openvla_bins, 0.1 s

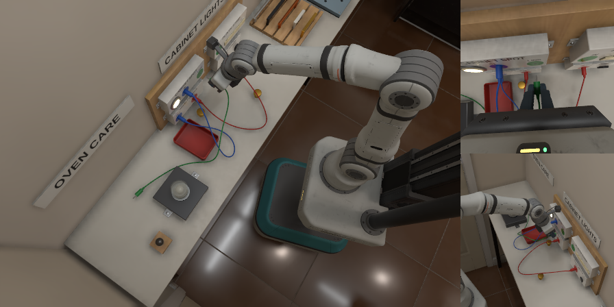R -49 -231 995, -42 5 91, 55 -78 29, 13. Base. Camera 1036, 6 -31 -95

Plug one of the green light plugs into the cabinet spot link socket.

124 126 128 128 128 128 1 128 128 128
